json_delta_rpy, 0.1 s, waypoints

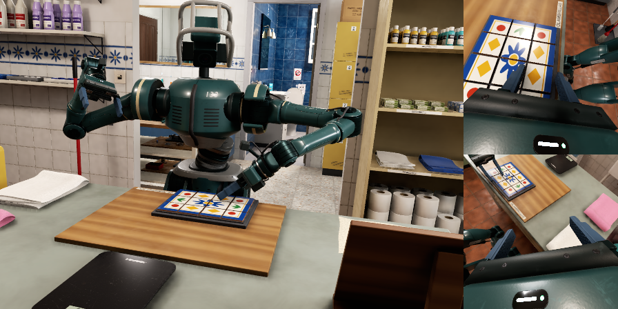R 302 -255 251, 57 54 -62, 80 -52 29, 110. L 388 190 45, 5 -77 -63, -100 0 -9, 62. Base. Camera 1425 441 413, -95 -22 -23, -23 97 5

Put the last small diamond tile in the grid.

{"right": {"position": {"x": -0.1, "y": 0.1, "z": -0.3}}, "left": {"position": {"x": 0.2, "y": 0.1, "z": 0.6}, "rotation": {"roll": 0.0, "pitch": 0.1, "yaw": -0.1}}, "base": {"forward": -0.3, "left": -0.1, "turn_left": 0.0}}
